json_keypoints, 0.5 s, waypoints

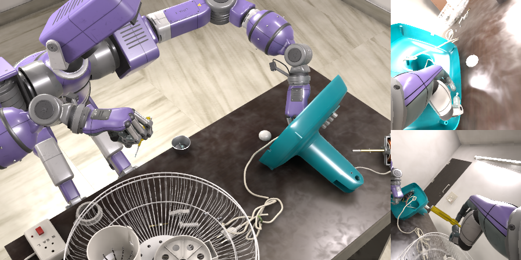R 519 -11 292, 48 39 -78, 52 60 61, 2, tips 19 34 106, 19 56 107, 6 45 63, -10 43 55. L 533 503 7, 19 15 -97, -60 80 0, 7, tips 18 -31 106, 18 -62 107, 6 -44 74, -10 -40 66. Camera 1203 -369 1143, -55 40 -73, 61 79 -3
{"right": {"points": [460.7, -58.1, 386.5, 513.0, -17.8, 285.7, 524.3, -4.8, 299.1], "thumb": [18.5, 33.7, 106.4], "index": [18.5, 56.5, 107.4], "middle": [6.4, 44.7, 62.8], "ring": [-9.9, 42.7, 55.3]}, "left": {"points": [509.8, 485.8, 123.0, 524.3, 514.2, 6.6, 540.7, 492.3, 6.5], "thumb": [17.6, -30.5, 106.0], "index": [17.9, -61.8, 107.4], "middle": [5.8, -43.8, 73.8], "ring": [-10.2, -40.1, 66.1]}}

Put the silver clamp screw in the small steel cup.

{"right": {"points": [460.6, -58.0, 386.5, 513.3, -17.3, 286.1, 523.9, -5.0, 298.8], "thumb": [19.6, 40.1, 104.0], "index": [19.5, 49.4, 103.4], "middle": [6.5, 44.7, 62.7], "ring": [-9.9, 42.4, 55.6]}, "left": {"points": [511.2, 486.4, 120.2, 526.0, 514.7, 3.7, 542.3, 493.0, 3.6], "thumb": [17.6, -31.4, 106.2], "index": [18.0, -62.3, 107.5], "middle": [5.5, -43.9, 74.0], "ring": [-9.8, -40.1, 66.0]}}
